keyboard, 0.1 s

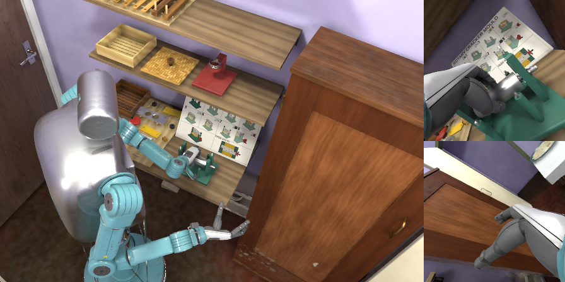R 178 1222 658, 52 -13 84, 83 31 -47, 96, tips 15 -12 123, 21 106 124, 4 106 125. L 34 1454 1076, 19 91 38, -36 42 -83, 37, tips 13 -20 124, 20 -71 125, 4 -73 125. Base. Camera 1534, 6 77 63, 100 -8 0

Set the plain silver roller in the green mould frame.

L> f2 x15
